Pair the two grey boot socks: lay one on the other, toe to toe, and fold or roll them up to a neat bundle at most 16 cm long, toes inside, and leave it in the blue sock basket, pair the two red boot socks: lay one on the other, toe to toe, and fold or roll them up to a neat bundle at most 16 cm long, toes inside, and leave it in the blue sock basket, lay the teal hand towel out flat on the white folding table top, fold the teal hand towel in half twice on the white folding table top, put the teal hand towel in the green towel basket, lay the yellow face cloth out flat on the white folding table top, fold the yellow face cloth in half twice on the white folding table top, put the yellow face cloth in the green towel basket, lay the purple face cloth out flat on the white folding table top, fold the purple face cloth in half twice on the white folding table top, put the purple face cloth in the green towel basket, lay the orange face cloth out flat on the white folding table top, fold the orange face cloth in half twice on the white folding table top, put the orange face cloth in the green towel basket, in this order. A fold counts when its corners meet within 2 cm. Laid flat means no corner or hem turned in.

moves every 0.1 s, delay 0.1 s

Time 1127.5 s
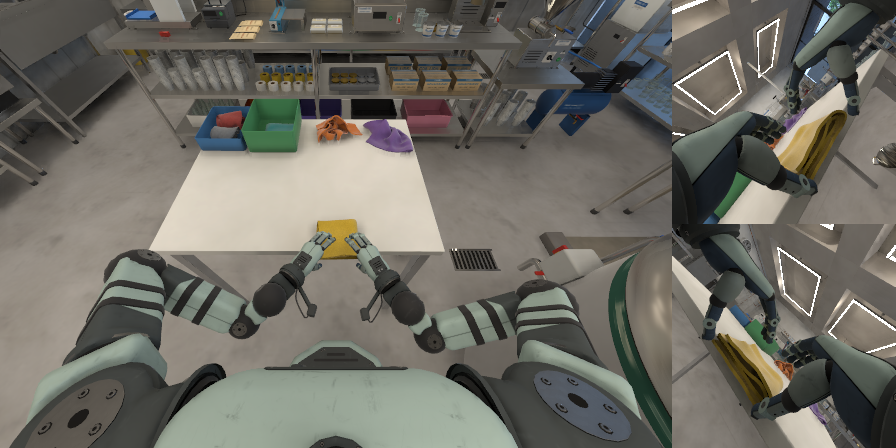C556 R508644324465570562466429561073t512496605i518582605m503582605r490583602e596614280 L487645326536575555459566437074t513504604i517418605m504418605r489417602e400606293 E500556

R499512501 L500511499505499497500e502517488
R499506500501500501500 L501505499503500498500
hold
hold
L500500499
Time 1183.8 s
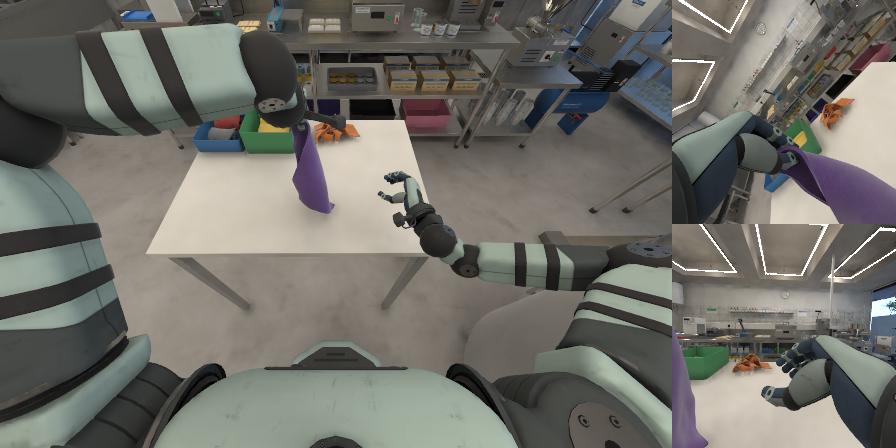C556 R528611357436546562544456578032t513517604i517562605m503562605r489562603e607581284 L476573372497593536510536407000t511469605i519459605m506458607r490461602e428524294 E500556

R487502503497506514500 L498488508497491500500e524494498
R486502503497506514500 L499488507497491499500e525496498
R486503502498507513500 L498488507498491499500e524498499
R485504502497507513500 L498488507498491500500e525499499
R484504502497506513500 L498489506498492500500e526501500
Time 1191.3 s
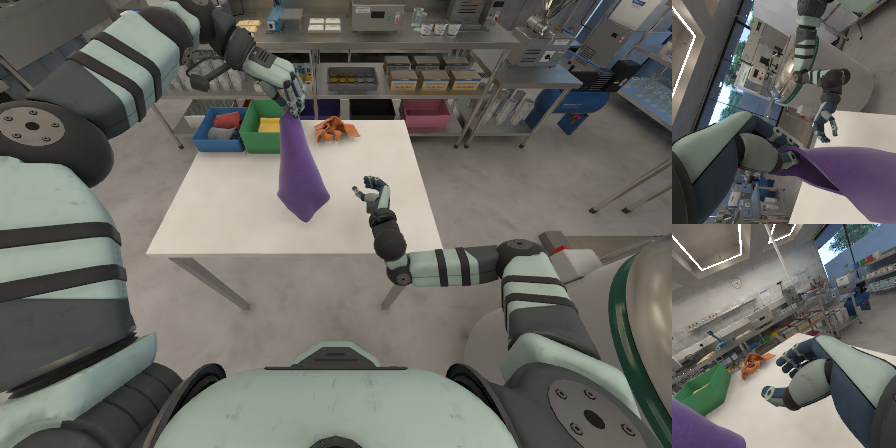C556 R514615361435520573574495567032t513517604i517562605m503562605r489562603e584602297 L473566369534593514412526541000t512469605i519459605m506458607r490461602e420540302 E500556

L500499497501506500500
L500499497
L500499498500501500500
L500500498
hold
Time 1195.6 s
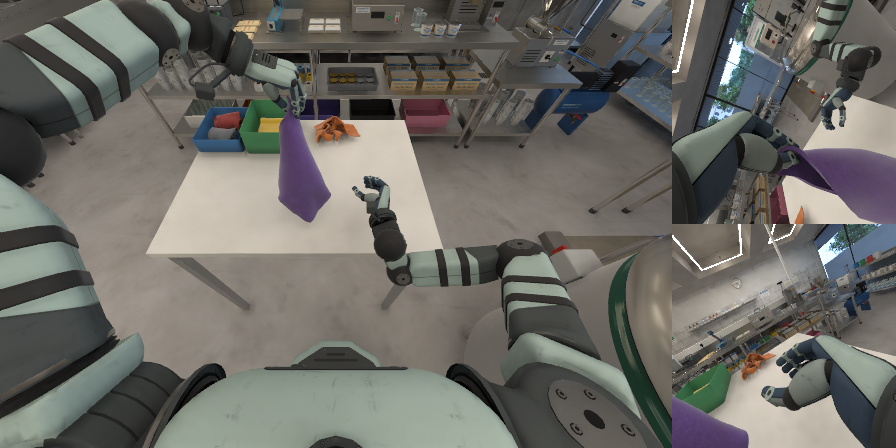C556 R514615361435520573574495567032t513517604i517562605m503562605r489562603e585603297 L474566369525595520403525504000t512469605i519460605m506458607r490461602e414531294 E500556

L500499499498481501500
L501498499497481501500
L502499499497481502500
L502499500497481502500
L501499500497481501500
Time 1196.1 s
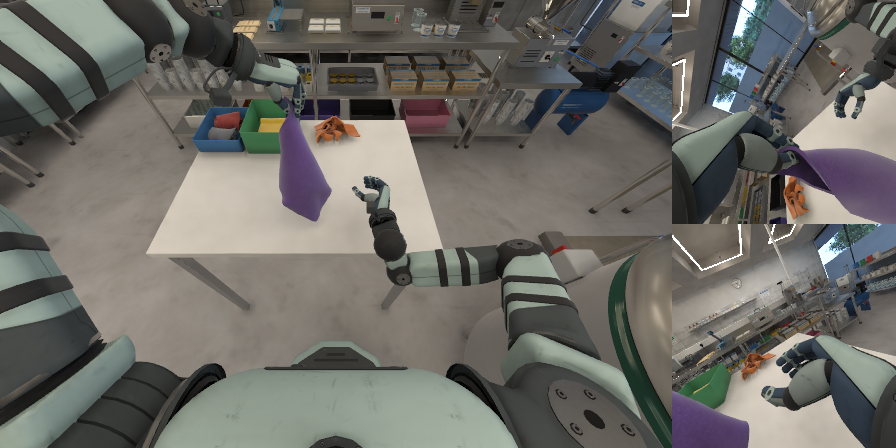C556 R514615361435520573574495567032t513517604i517562605m503562605r489562603e585603297 L474566369515596522407522469000t512469605i519460605m506458607r490461602e411527289 E500556

L501499500496481500500
L501499500494482499500
L501498500493482499500
L501498500493482499500
L501498500494482499500
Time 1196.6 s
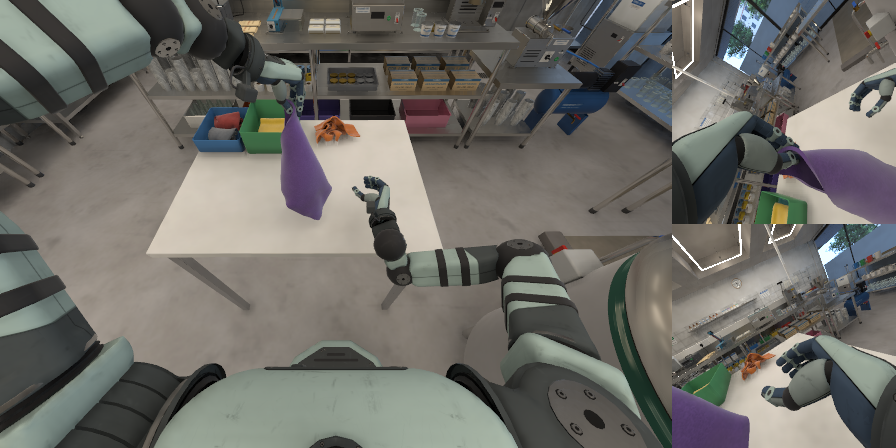C556 R514615361435520573574495567032t513517604i517562605m503562605r489562603e585603297 L474566370509598517424517438000t511469605i519460605m506458607r490461602e414522286 E500556

L501499500494482499500
L501499500493482499500
L501499500493482499500
L501498501493482499500
L501499500493482498500
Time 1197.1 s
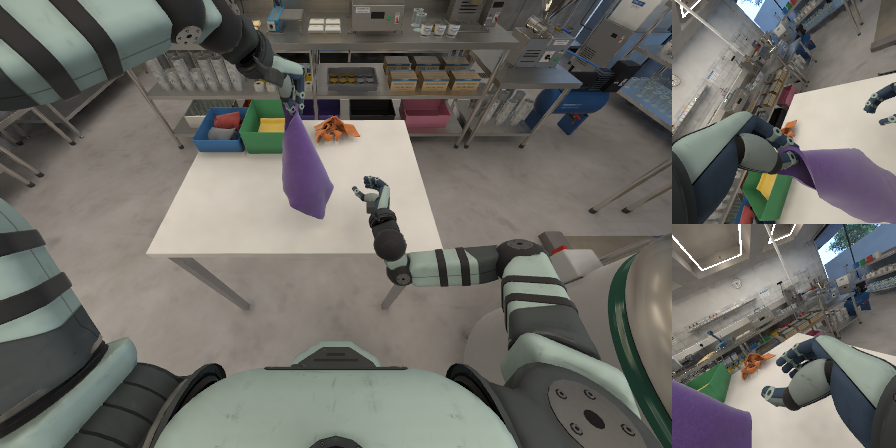C556 R514615361435520573574495567032t513517604i517562605m503562605r489562603e584603297 L474566370507600507448509415000t511469605i519460605m506458607r490461602e421519286 E500556

L501499500494482498500
L500499500494482499500
L500499500493482499500
L501499500493482499500
L501499500494482497500
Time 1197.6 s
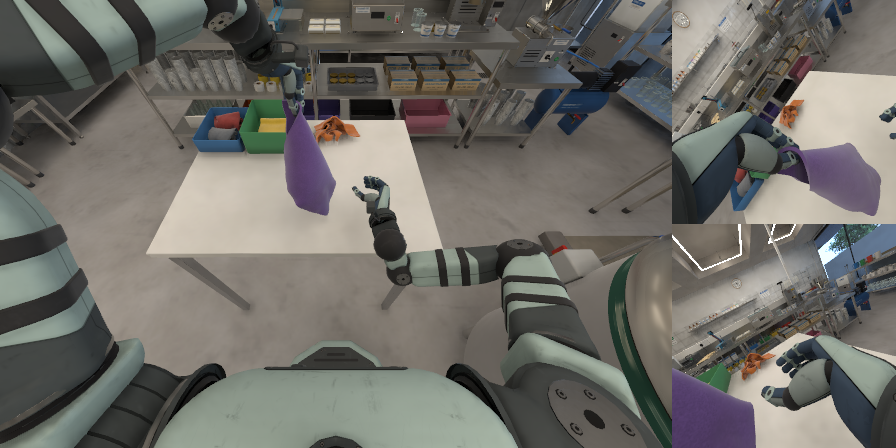C556 R514615361435520573574495567032t513517604i517562605m503562605r489562603e584603297 L475565371510599497479499402000t511469605i519460605m506458607r490461602e430517287 E500556

L501499500495482496500
L500499499495483495500
L500499499495482495500
L500499499495482495500
L500500499495482495500
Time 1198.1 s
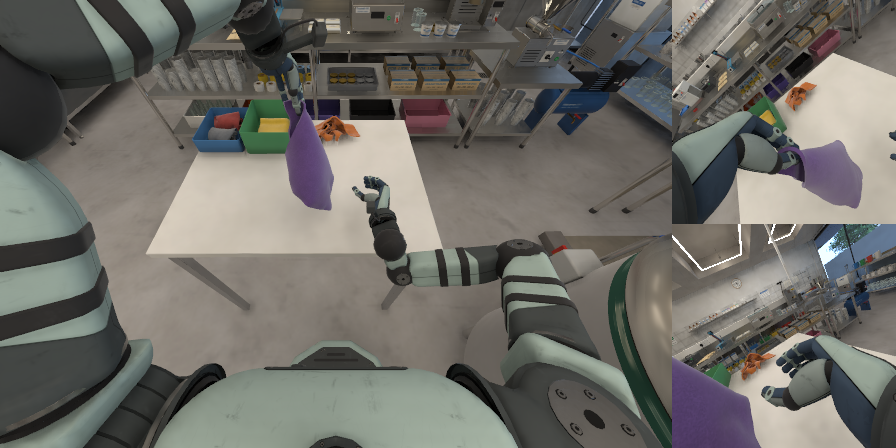C556 R514615361435520573574495567032t513517604i517562605m503562605r489562603e584603297 L476565371520598491512488401000t511469605i519460605m506458607r490461602e438518289 E500556

L500500499495482495500
L501499498496482495500
L501499498496482495500
L501499498495482495500
L501500498495482495500
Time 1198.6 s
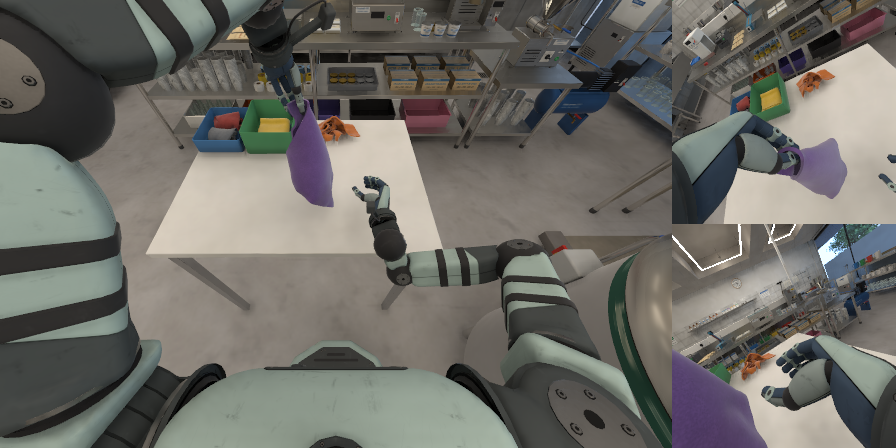C556 R514615361435520573574495567032t513517604i517562605m503562605r489562603e584603297 L477565371532594491541477412000t511469605i519460605m506458607r490461602e445520291 E500556

L501500498495483495500
L501499498495482495500e518506501
L502499497496482495500
L501499497496484495500
L501500497496487496500e513506503
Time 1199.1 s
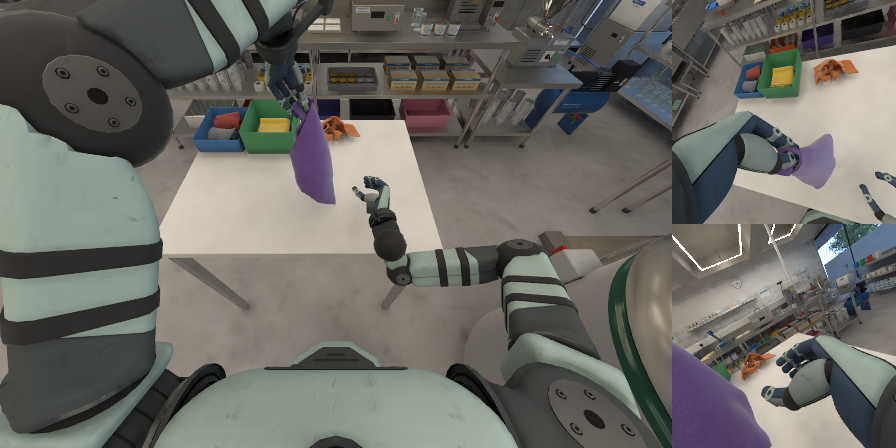C556 R514615361435520573574495567032t513517604i517562605m503562605r489562603e584603297 L478565371543590495564465432000t511469605i519460605m506457607r490461602e454522292 E500556

L500500498497490497500
L499500498499494498500
L499500498500497499500
hold
hold
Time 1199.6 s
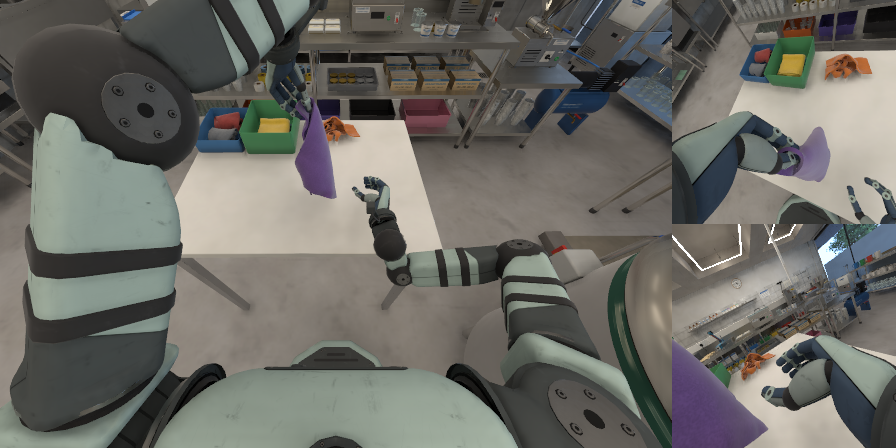C556 R514615361435520573574495567032t513517604i517562605m503562605r489562603e584603297 L479565371548588498572459444000t511469605i519460605m506457607r490461602e457523292 E500556

hold
hold
hold
L497500498
hold
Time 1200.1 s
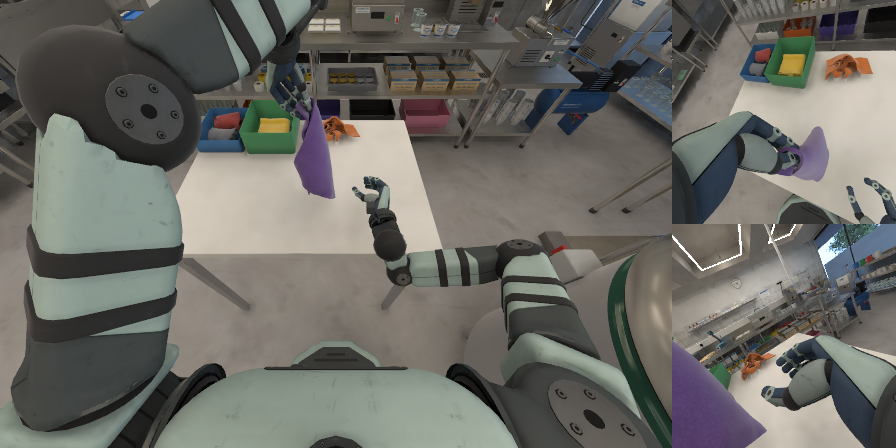C556 R514615361435520573574495567032t513517604i517562605m503562605r489562603e584603297 L479565371548588498572459444000t511469605i519460605m506457607r490461602e457523292 E500556

hold
hold
hold
hold
hold
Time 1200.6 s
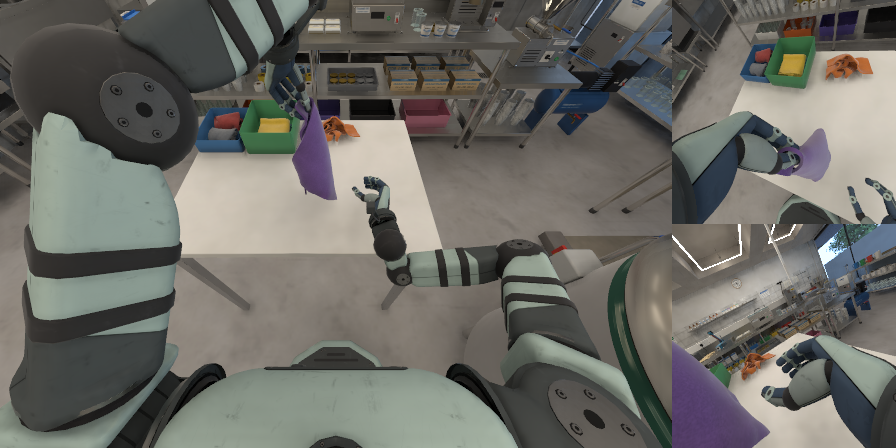C556 R514615361435520573574495567032t513517604i517562605m503562605r489562603e584603297 L478565371548588498572459444000t511469605i519460605m506457607r490461602e457523292 E500556

hold
hold
hold
hold
hold
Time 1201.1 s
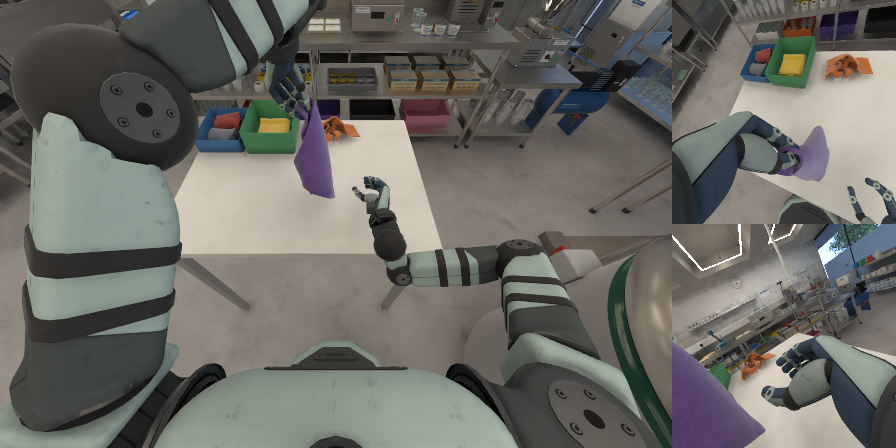C556 R514615361435520573574495567032t513517604i517562605m503562605r489562603e584603297 L478565371548588498572459444000t511469605i519460605m506457607r490461602e457523292 E500556

hold
hold
hold
hold
hold
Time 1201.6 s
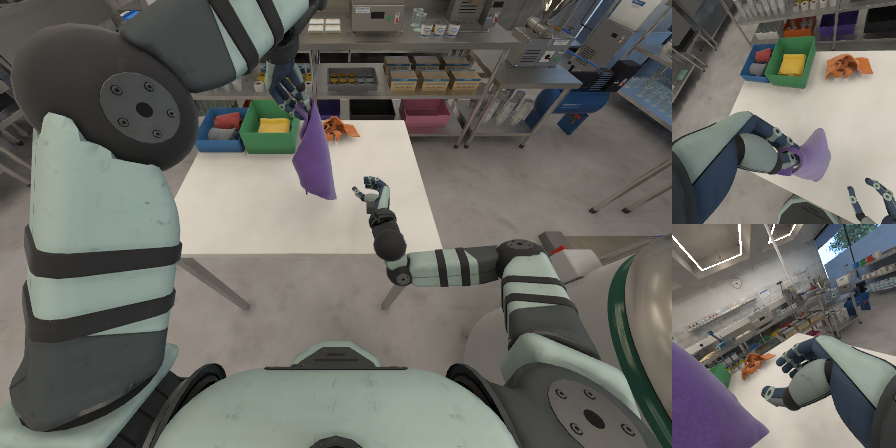C556 R514615361435520573574495567032t513517604i517562605m503562605r489562603e584603297 L478565371548588498572459444000t511469605i519460605m506457607r490461602e457523292 E500556

hold
hold
hold
hold
hold
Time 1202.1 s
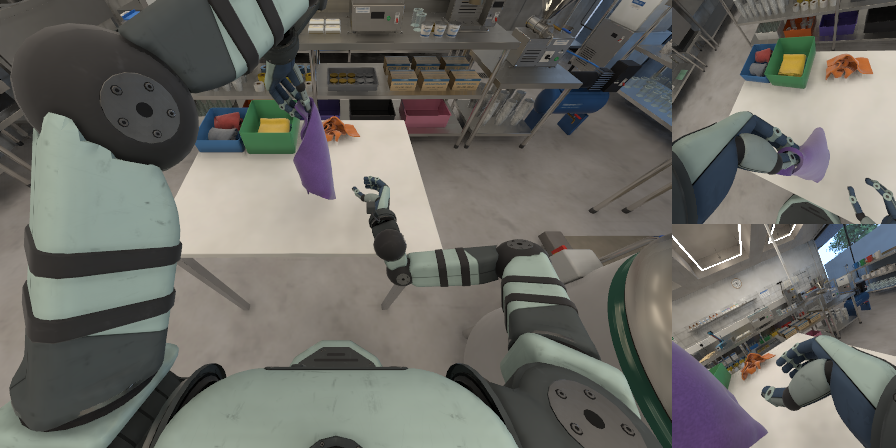C556 R514615361435520573574495567032t513517604i517562605m503562605r489562603e584603297 L478565371548588498572459444000t511469605i519460605m506457607r490461602e457523292 E500556

hold
hold
hold
hold
L499500499500501501500
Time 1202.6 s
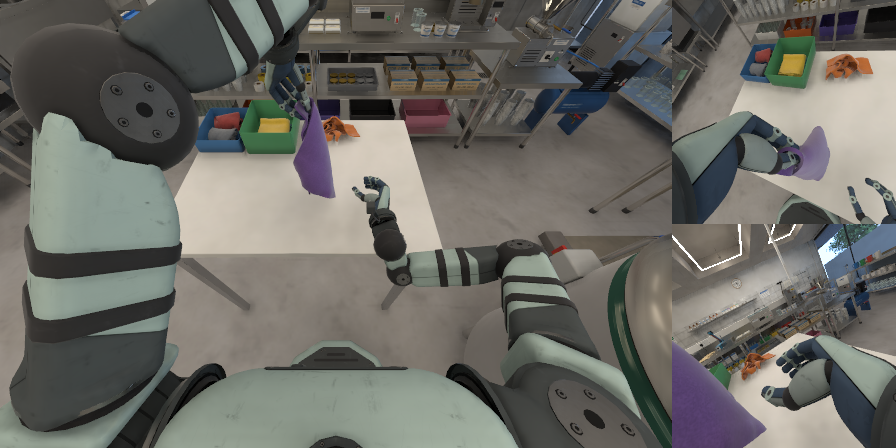C556 R514615361435520573574495567032t513517604i517562605m503562605r489562603e584603297 L478565371548588498572459444000t511469605i519460605m506457607r490461602e457523292 E500556

L498499499501503503500
L498499499504505505500
L496498499506507507500
L495497499507509509500
L495497500507510510500
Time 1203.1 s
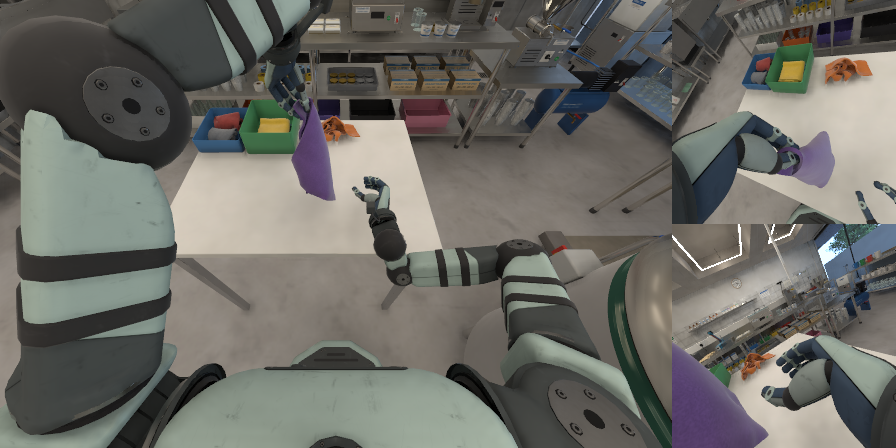C556 R514615361435520573574495567032t513517604i517562605m503562605r489562603e584603297 L477565371542591499571467438000t511469605i519460605m506457607r490461602e456522291 E500556

L496498500507511511500
L496498500508511511500
L495498500508511511500
L495497500508511511500
L495498500508511511500
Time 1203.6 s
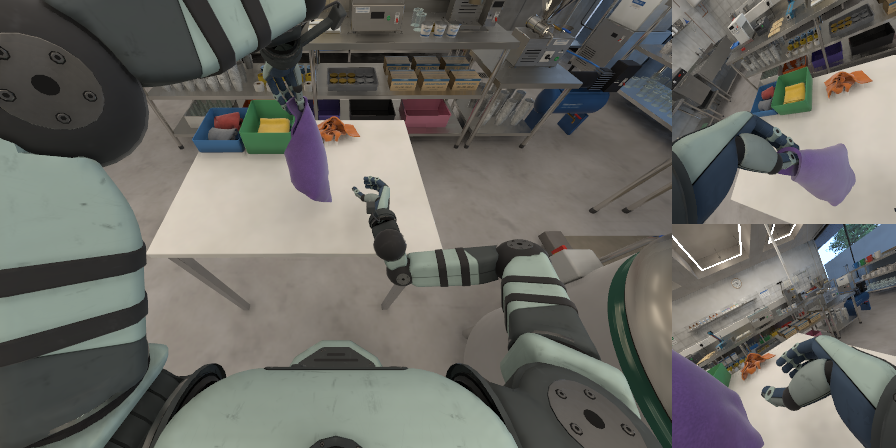C556 R514615361435520573574495567032t513517604i517562605m503562605r489562603e584603297 L475564372524597506561490422000t511469605i519460605m506457607r490461602e452517287 E500556

L495498500508511511500
L495498500508511511500
L495498500508511511500
L495498500508511511500
L495498499507511511500
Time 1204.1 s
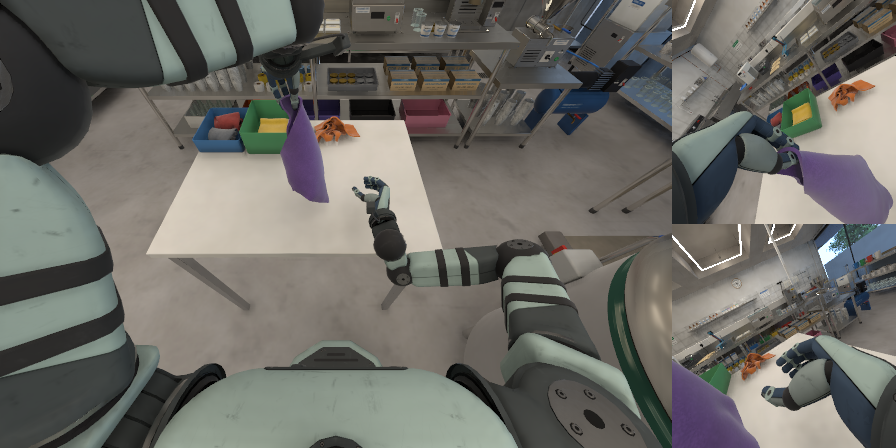C556 R514615361435520573574495567032t513517604i517562605m503562605r489562603e584603297 L472563374506598517544513411000t511469605i519460605m506457607r490461602e448513282 E500556

L496498499507510510500
L496498500506508508500
L497499500504506506500
L498499499502504503500
L498499499501502502500
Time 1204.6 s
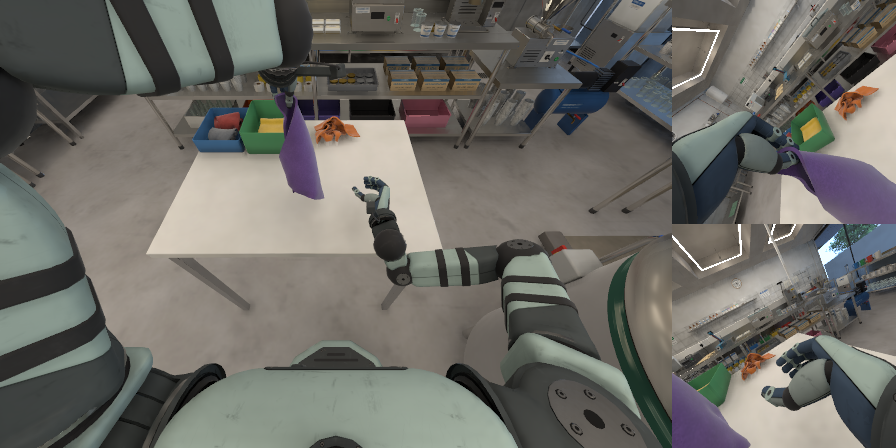C556 R514615361435520573574495567032t513517604i517562605m503562605r489562603e584603297 L470562374493596528525529408000t511469605i519460605m506457607r490461602e446511279 E500556

hold
hold
hold
hold
hold
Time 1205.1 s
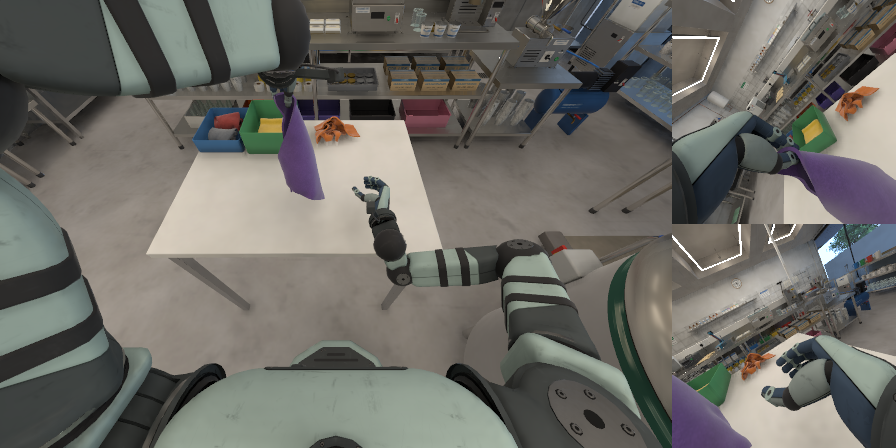C556 R514615361435520573574495567032t513517604i517562605m503562605r489562603e584603297 L470562375492595529523530408000t511469605i519460605m506457607r490461602e445511279 E500556

L500499499
hold
hold
hold
hold
hold
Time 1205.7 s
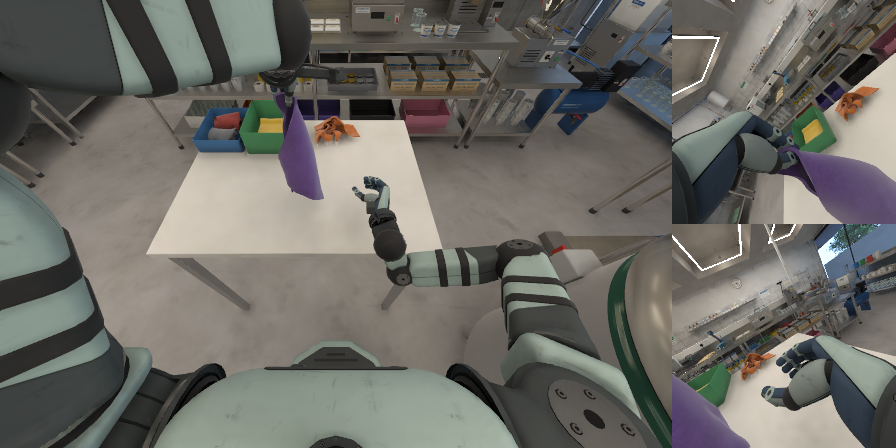C556 R514615361435520573574495567032t513517604i517562605m503562605r489562603e584603297 L470562375492595529523530408000t511469605i519460605m506457607r490461602e446511279 E500556

hold
hold
hold
hold
L475485499
L455476499
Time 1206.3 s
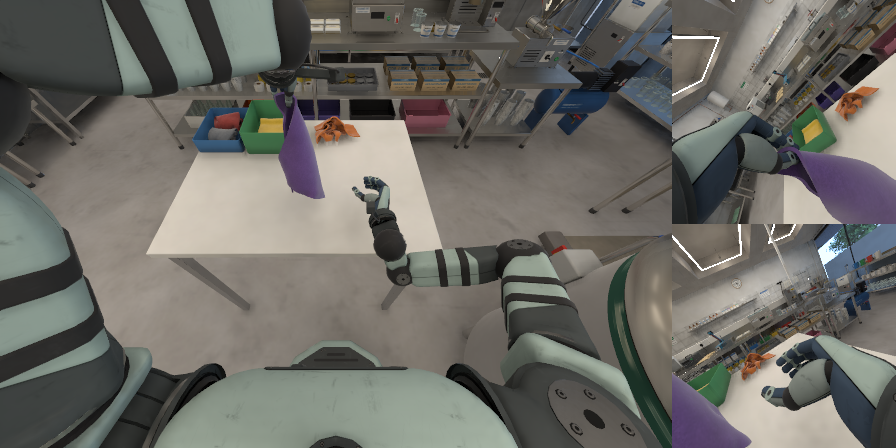C556 R514615361435520573574495567032t513517604i517562605m503562605r489562603e584603297 L470562375492595529523530408000t511469605i519460605m506457607r490461602e446511279 E500556

L463502498
L491530498
L538509500
L578471500
L572481497
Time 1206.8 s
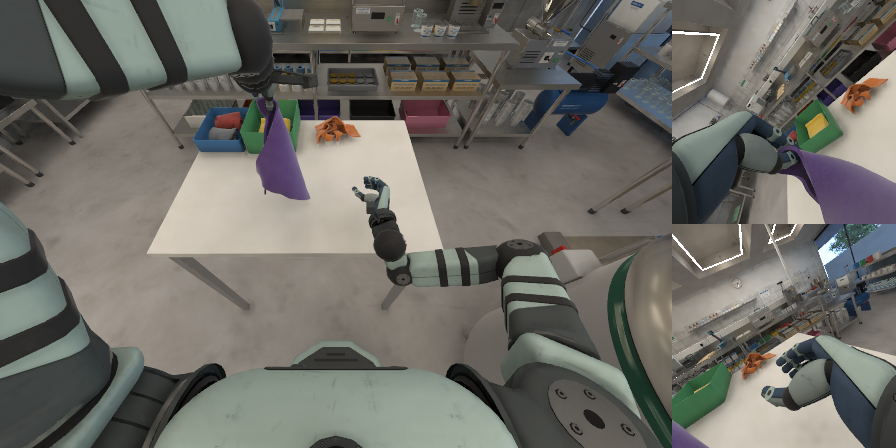C556 R514615361435520573574495567032t513517604i517562605m503562605r489562603e586603297 L464563375492595529523530408000t511469605i519460605m506457607r490461602e443510278 E500556

L535524495501500500500
L469519499
L413477501
L416479499
L460521496
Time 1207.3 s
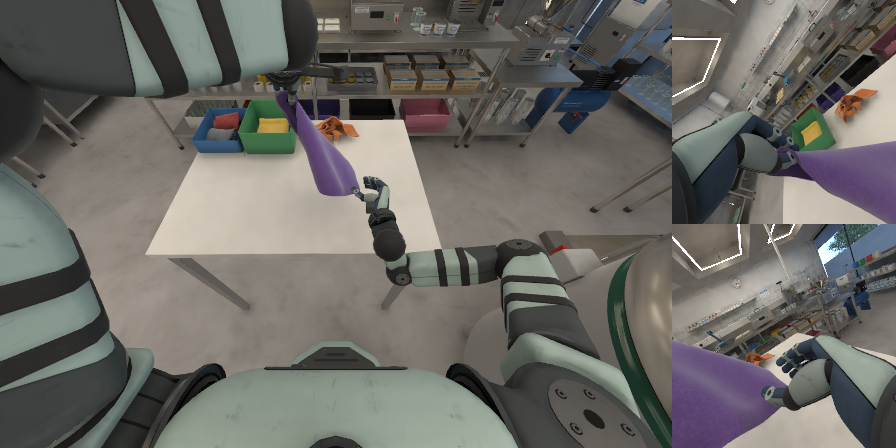C556 R513615361435520573574495567032t513517604i517562605m503562605r489562603e583603297 L466559375492595530524531408000t511469605i519460605m506457607r490461602e442509277 E500556

L525521498
L573484501
L584471499
L549509496
R497499497500500500500 L500531497e497508513
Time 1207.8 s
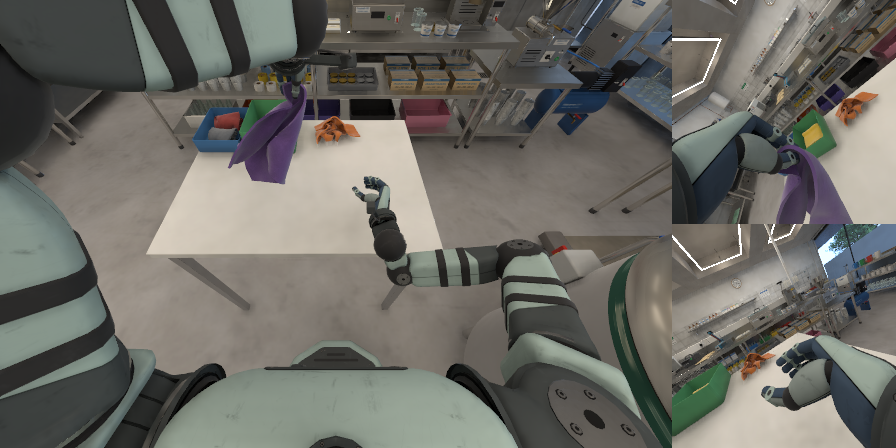C556 R514615361435520573574495567032t513517604i517562605m503562605r489562603e584603297 L478557375492595530523531408000t511469605i519460605m506457607r490461602e452511277 E500556

L453510500
L443487500
L475490497
L508502496
L516504499
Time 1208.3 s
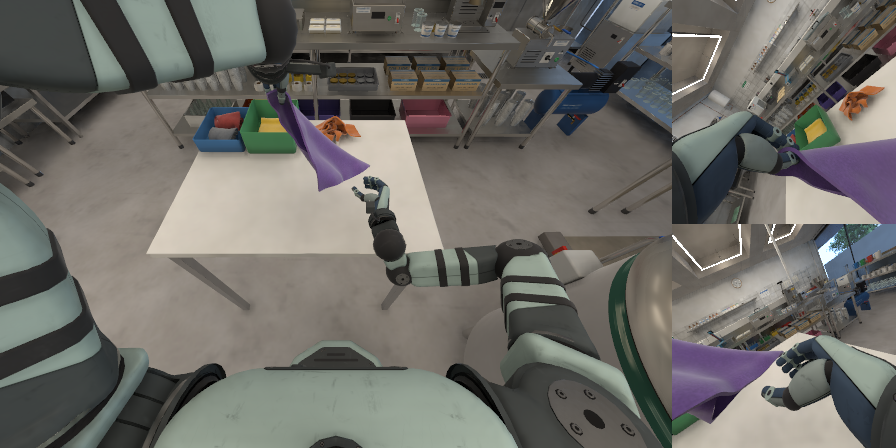C556 R514615361435520573574495567032t513517604i517562605m503562605r489562603e586603297 L468561375493595530524531408000t511469605i519460605m506457607r490461602e445510278 E500556

hold
hold
hold
hold
hold
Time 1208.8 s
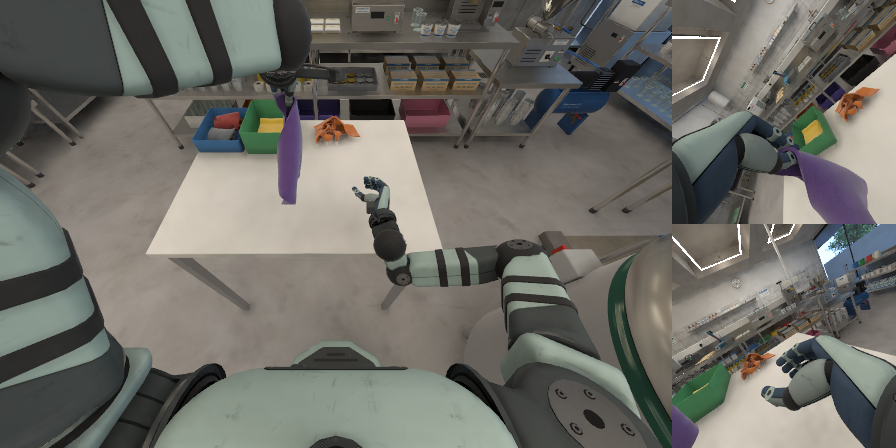C556 R514615361435520573574495567032t513517604i517562605m503562605r489562603e584603297 L470562375492595530523531408000t511469605i519460605m506457607r490461602e446511279 E500556

hold
hold
hold
hold
hold
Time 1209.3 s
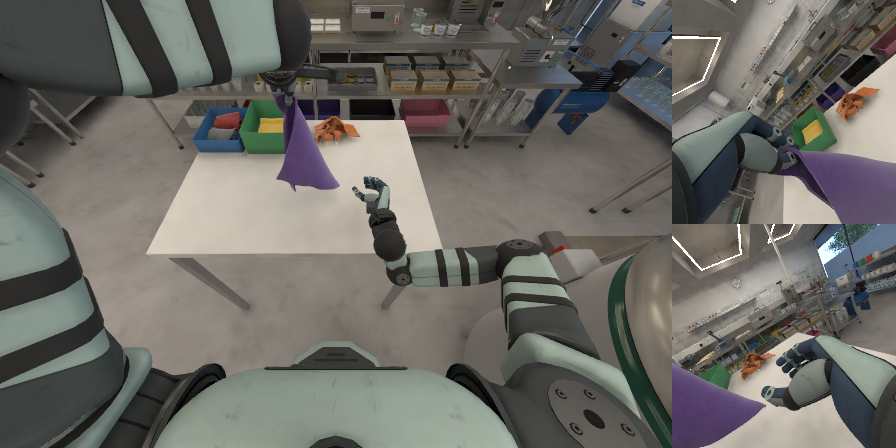C556 R514615361435520573574495567032t513517604i517562605m503562605r489562603e584603297 L470562375492595530523531408000t511469605i519460605m506457607r490461602e446511279 E500556

hold
L500499499
hold
hold
hold
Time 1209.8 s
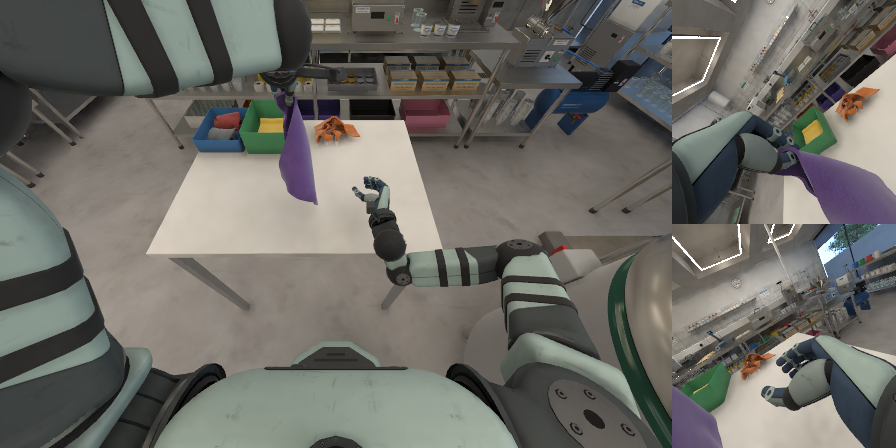C556 R514615361435520573574495567032t513517604i517562605m503562605r489562603e584603297 L470562375492595530523531408000t511469605i519460605m506457607r490461602e446511279 E500556

hold
hold
hold
hold
hold
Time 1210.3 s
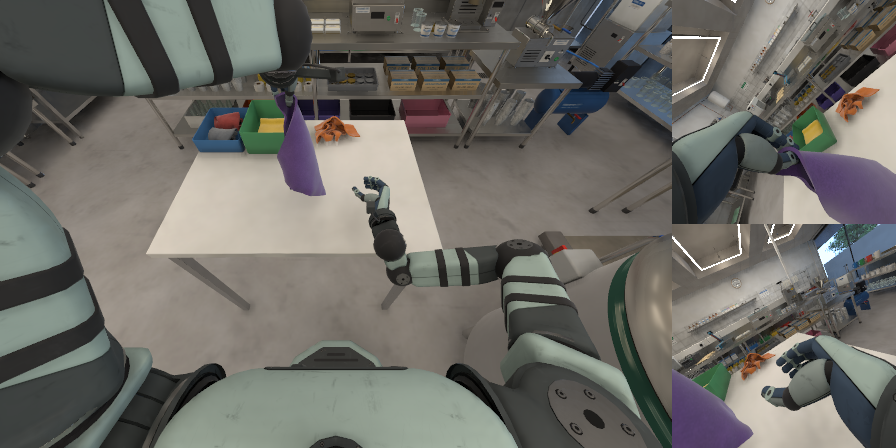C556 R514615361435520573574495567032t513517604i517562605m503562605r489562603e584603297 L470562375492595530523531408000t511469605i519460605m506457607r490461602e446511279 E500556

hold
hold
hold
hold
hold
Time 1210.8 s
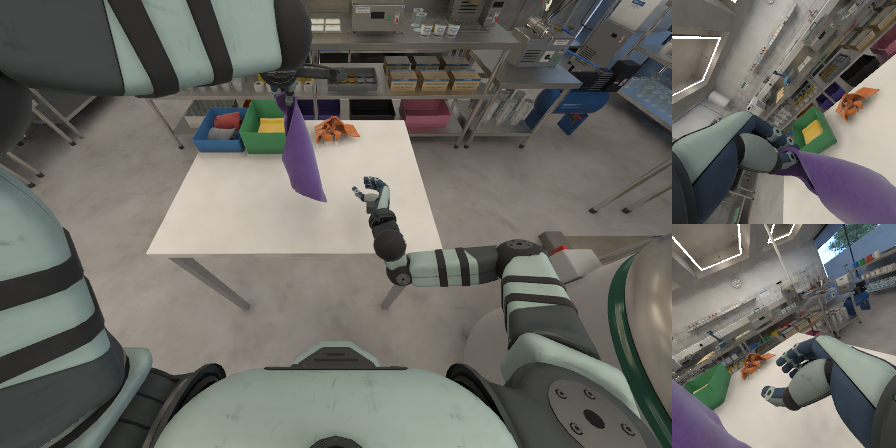C556 R514615361435520573574495567032t513517604i517562605m503562605r489562603e584603297 L470562375492595530523531408000t511469605i519460605m506457607r490461602e446511279 E500556

hold
hold
hold
hold
hold
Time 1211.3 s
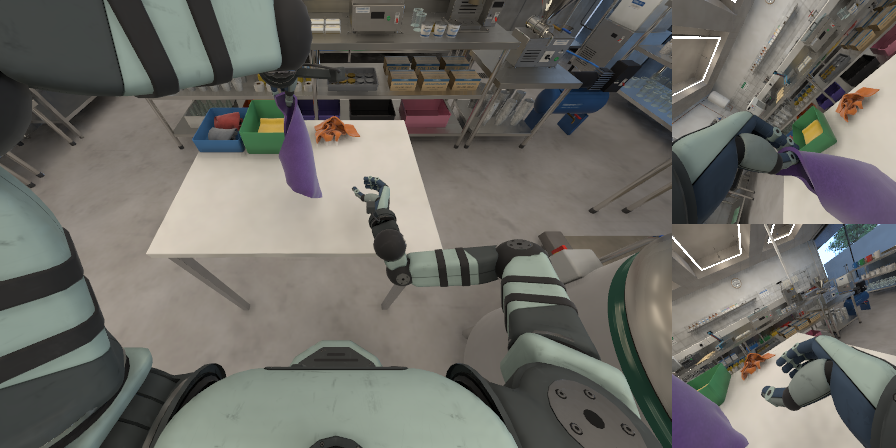C556 R514615361435520573574495567032t513517604i517562605m503562605r489562603e584603297 L470562375492595530523531408000t511469605i519460605m506457607r490461602e446511279 E500556

hold
hold
hold
hold
hold
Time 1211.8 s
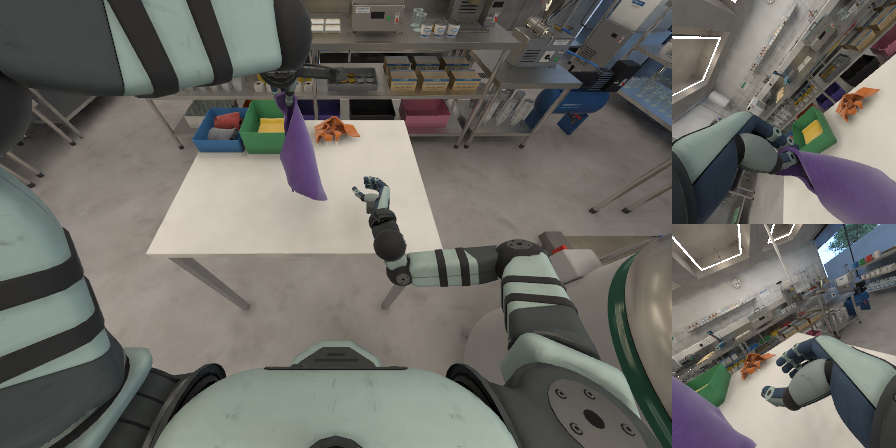C556 R514615361435520573574495567032t513517604i517562605m503562605r489562603e584603297 L470562375492595530523531408000t511469605i519460605m506457607r490461602e446511279 E500556

hold
hold
hold
hold
hold
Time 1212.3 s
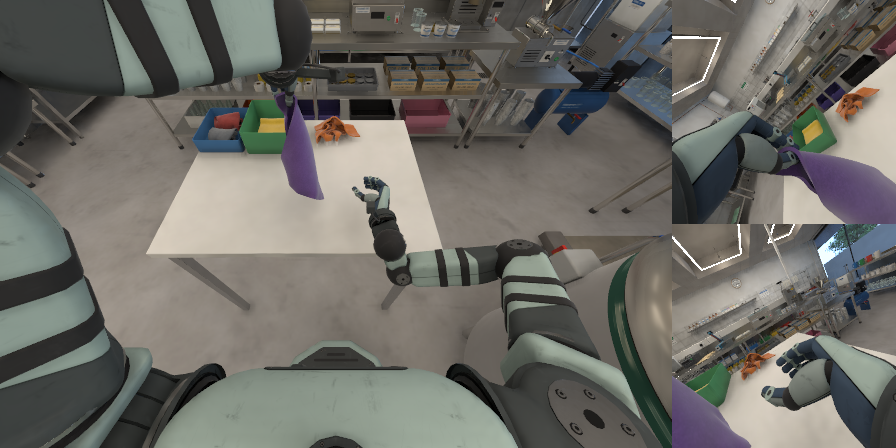C556 R514615361435520573574495567032t513517604i517562605m503562605r489562603e584603297 L470562375492595530523531408000t511469605i519460605m506457607r490461602e446511279 E500556

hold
hold
hold
hold
hold
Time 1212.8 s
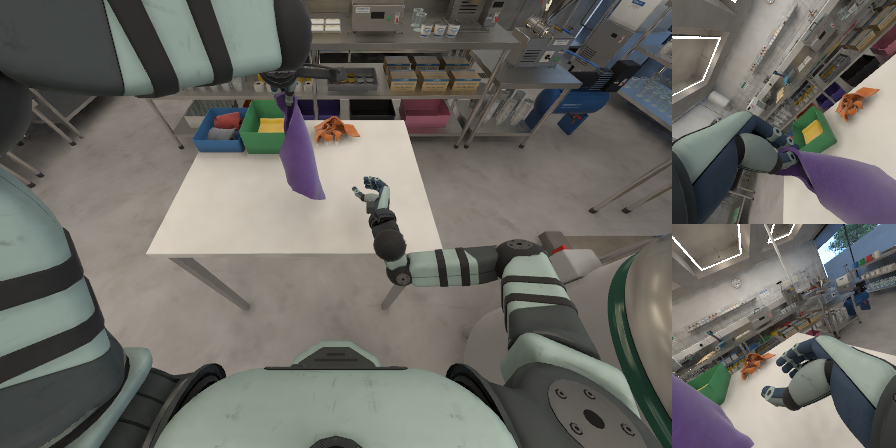C556 R514615361435520573574495567032t513517604i517562605m503562605r489562603e584603297 L470562375492595530523531408000t511469605i519460605m506457607r490461602e446511279 E500556

hold
hold
hold
hold
hold
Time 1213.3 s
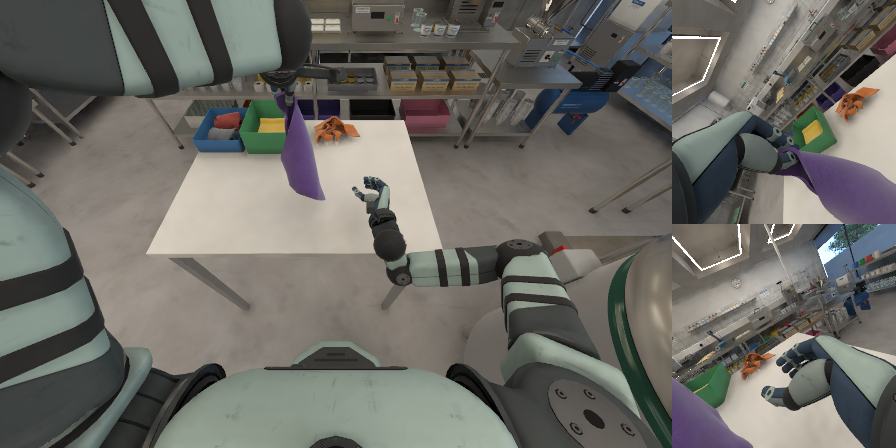C556 R514615361435520573574495567032t513517604i517562605m503562605r489562603e584603297 L470562375492595530523531408000t511469605i519460605m506457607r490461602e446511279 E500556

hold
hold
hold
hold
hold
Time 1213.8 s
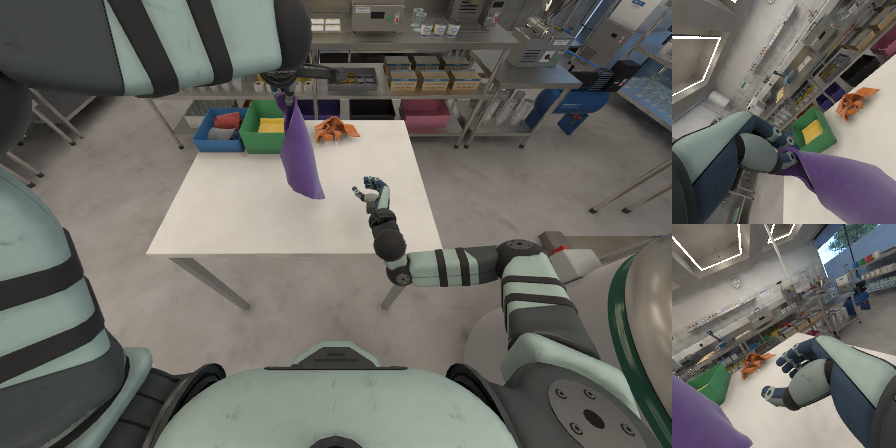C556 R514615361435520573574495567032t513517604i517562605m503562605r489562603e584603297 L470562375492595530523531408000t511469605i519460605m506457607r490461602e446511279 E500556

hold
hold
hold
hold
hold
